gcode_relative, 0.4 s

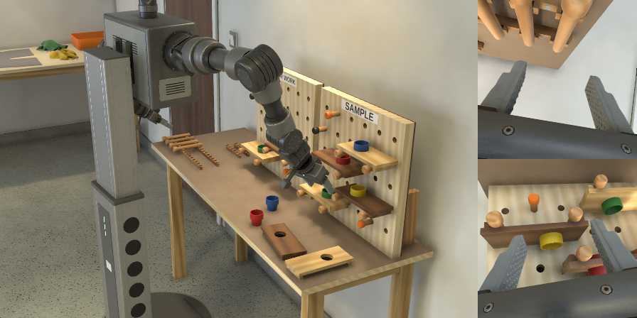R 330 -589 256, 63 11 -77, -18 98 0, 70. L 418 638 100, 79 -11 -60, 14 99 0, 65. Base. Camera -868 -1923 1076, 51 77 -38, 83 -56 -1

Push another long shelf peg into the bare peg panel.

T2 G91 G1 X-0.3 Y1.5 Z-27.3 A1.0 B5.2 C0.5 S37.8
